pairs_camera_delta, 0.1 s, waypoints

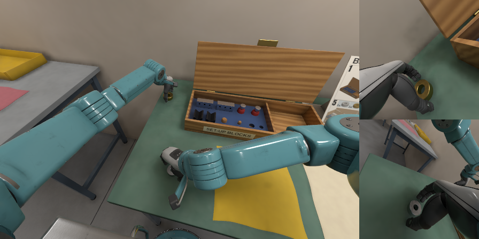R -22 170 479, -1 66 75, -61 -60 52, 58, tips 15 10 124, 21 83 125, 4 83 125. L -59 -134 753, 1 66 75, -22 74 -64, 72, tips 15 -3 124, 21 -90 126, 4 -90 126. Base. Head 12 48. Camera 493, 0 -67 -74

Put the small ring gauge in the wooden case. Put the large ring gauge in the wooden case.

R: position x=-1 y=+1 z=+1 grip=-1 thumb thumb_x=+0 thumb_y=+1 thumb_z=+0 index index_x=+0 index_y=+0 index_z=+0 middle middle_x=-1 middle_y=+0 middle_z=+1 | L: position x=+0 y=+1 z=+1 rotation rx=+0.9 ry=+0.0 rz=+0.0 grip=+1 thumb thumb_x=+0 thumb_y=+0 thumb_z=+0 index index_x=+0 index_y=+0 index_z=+0 middle middle_x=+0 middle_y=+0 middle_z=+0 | base forward=+0 left=+1 turn_left=+0.0
